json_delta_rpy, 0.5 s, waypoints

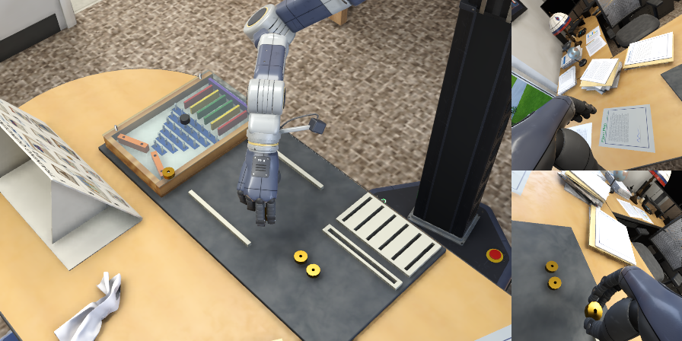R 519 -191 109, 1 0 -100, 89 45 1, 19, tips 15 30 124, 24 63 125, 6 64 126, -9 41 57, -21 40 52. L 371 334 413, 0 0 -100, -100 0 0, 96, tips 15 12 123, 21 -106 124, 4 -106 125, -13 -107 122, -28 -104 102. Base. Camera 1179 297 1189, -52 -40 -76, -58 82 -4

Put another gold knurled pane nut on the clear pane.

{"right": {"position": {"x": -82.6, "y": -115.4, "z": -0.4}, "rotation": {"roll": 0.1, "pitch": 0.3, "yaw": 5.2}, "grip": 0.04, "thumb": {"thumb_x": 1.2, "thumb_y": 17.7, "thumb_z": -5.9}, "index": {"index_x": -1.0, "index_y": -8.0, "index_z": -2.0}, "middle": {"middle_x": -0.1, "middle_y": -10.1, "middle_z": -4.0}, "ring": {"ring_x": -0.8, "ring_y": 2.8, "ring_z": -1.8}, "little": {"little_x": 0.1, "little_y": 0.9, "little_z": -0.6}}, "left": {"position": {"x": -0.3, "y": -0.3, "z": 0.3}}, "base": {"forward": -0.2, "left": 0.0, "turn_left": 0.0}}
